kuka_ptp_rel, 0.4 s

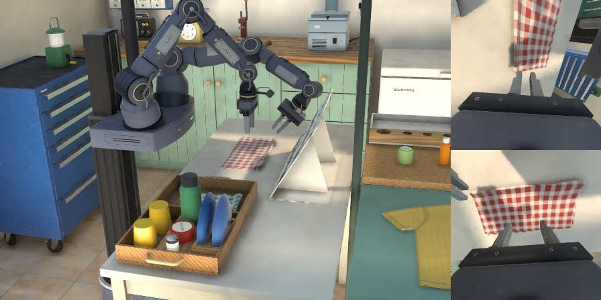R joints -52 58 -34 98 17 41 16, 436 11 107, 0 0 -100, 0 -100 0, 60. L joints 5 81 21 42 -32 103 -70, 517 149 58, -64 0 -77, -77 0 64, 16. Torso joints 590. Base. Camera 929 -1923 844, -27 88 -38, 96 28 -4

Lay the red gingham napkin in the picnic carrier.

R: PTP_REL {A1 0.76, A2 1.02, A3 0.56, A4 -0.17, A5 0.21, A6 -1.03, A7 -0.22}
